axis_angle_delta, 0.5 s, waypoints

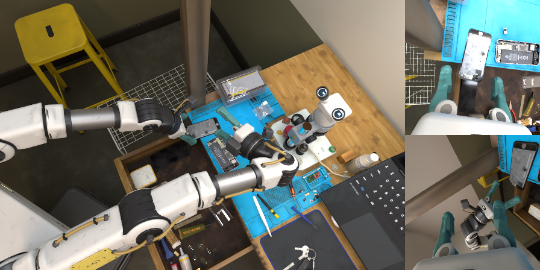R 581 -343 155, 27 93 -26, -30 -18 -94, 72. L 559 -251 43, 37 -32 -87, -65 -76 0, 72. Camera 311 -432 799, 31 16 -94, 50 -87 1

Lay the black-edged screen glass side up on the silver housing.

right position: 0.0 0.0 0.0; gripper: 7.2
left position: -0.1 0.0 -2.7; rotation: -0.03 0.04 1.00 0.9; gripper: 4.7
